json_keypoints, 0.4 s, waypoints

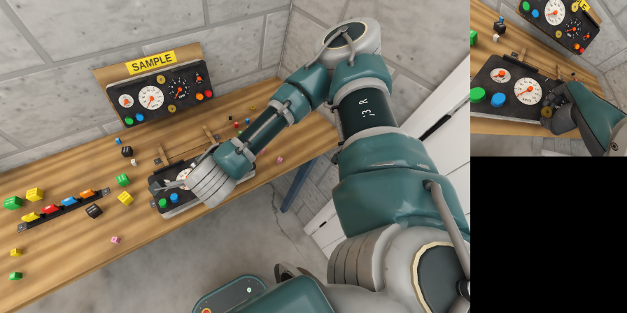R 399 -83 65, 0 0 -100, 96 -27 0, 19, tips 14 29 124, 23 63 125, 6 64 125, -10 40 66, -21 39 59. Base. Camera 118 -34 587, 52 -24 -82, -43 -90 0
{"arm": {"points": [398.4, -82.1, 184.5, 379.7, -77.4, 64.5, 417.7, -87.9, 64.6], "thumb": [14.4, 29.1, 124.3], "index": [23.4, 62.9, 125.2], "middle": [6.3, 64.3, 125.3], "ring": [-9.8, 39.9, 65.8], "little": [-21.4, 39.0, 59.1]}, "base": [0.0, 0.0, 0.000]}

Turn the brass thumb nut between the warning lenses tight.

{"arm": {"points": [397.3, -81.8, 183.7, 387.2, -77.7, 63.7, 407.1, -86.3, 63.7], "thumb": [17.3, 48.5, 117.5], "index": [21.9, 53.1, 121.9], "middle": [5.4, 55.1, 121.1], "ring": [-9.7, 39.9, 60.5], "little": [-19.9, 39.0, 54.3]}, "base": [0.0, 0.1, 0.000]}
